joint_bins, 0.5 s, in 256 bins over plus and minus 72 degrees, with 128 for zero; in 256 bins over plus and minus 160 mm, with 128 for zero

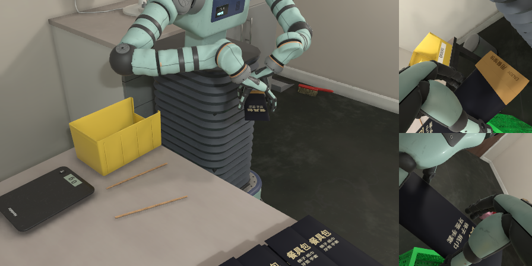R joints 22 69 -24 127 80 -67 30, 414 -238 133, 0 1 -100, 77 64 1, 81, tips 12 -10 103, 18 89 104, 4 89 105. L joints 63 0 -50 76 108 -102 -39, 356 -167 117, 9 -11 -99, 77 64 0, 70, tips 13 1 105, 18 -81 106, 4 -81 105. Torso joints 241. Camera 1056 -1166 737, -59 61 -53, 73 69 -1

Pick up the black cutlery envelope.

132 134 131 130 136 126 130 255 128 128 128 128 128 128 128 128 128 128 128 128 128 128 128 128 172 128 128 128 128 128 128 128 128 128 128
